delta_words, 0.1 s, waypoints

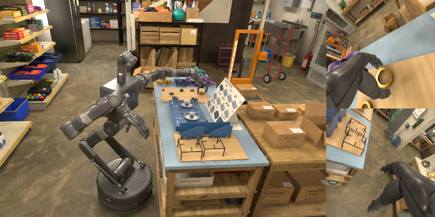R -118 719 1005, 0 100 0, 97 0 -26, 96, tips 15 -12 123, 21 106 124, 4 106 125, -13 107 122, -28 104 102. L 411 928 2008, 0 100 0, -93 0 -36, 67, tips 15 -6 124, 24 -88 125, 6 -88 125, -10 -40 66, -21 -39 60. Base. Camera 962, 2 49 87, 100 -3 0

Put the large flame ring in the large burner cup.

R near 1 tipaway 0 L down 10 tipaway 0 close 14t501492500i500507500m500506500r500499498l500500500 B499501501
